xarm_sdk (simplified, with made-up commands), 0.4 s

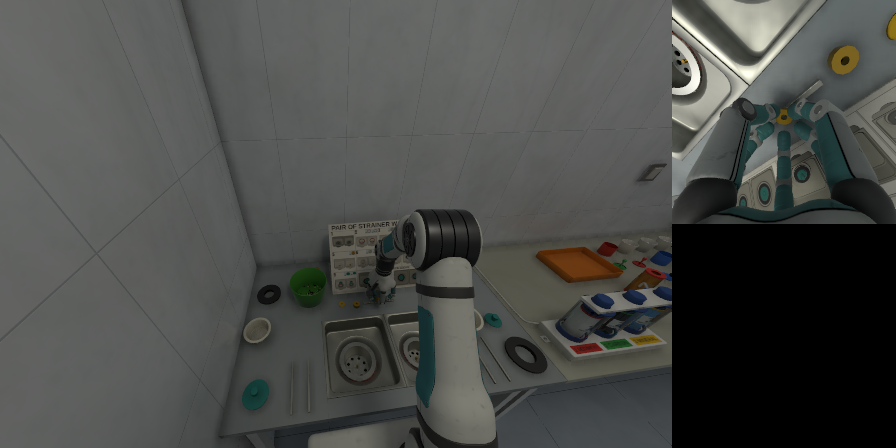R 587 -73 882, 0 0 -100, 99 -14 0, 26, tips 0 -21 147, 20 -6 147, 12 17 147, -12 17 147, -20 -6 147. Base. Camera 31 175 1648, 81 -10 -57, -13 -99 0
arm.set_servo_cartesian([586.5, -73.1, 881.8, -179.8, 0.1, 82.0])
arm.set_gripper_position(141)
arm.move_thumb(0.0, -21.1, 146.9)
arm.move_index(19.5, -6.3, 146.7)
arm.move_middle(12.5, 17.1, 146.8)
arm.move_ring(-12.3, 17.1, 146.9)
arm.move_little(-19.9, -6.4, 146.7)
base.move(0.0, 0.0, 0.0)

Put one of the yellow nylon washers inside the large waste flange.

arm.set_servo_cartesian([586.4, -73.4, 872.6, -179.9, 0.1, 82.0])
arm.set_gripper_position(140)
arm.move_thumb(0.0, -21.0, 146.9)
arm.move_index(19.6, -6.6, 146.7)
arm.move_middle(12.8, 17.4, 146.6)
arm.move_ring(-13.0, 17.7, 146.5)
arm.move_little(-20.2, -6.6, 146.8)
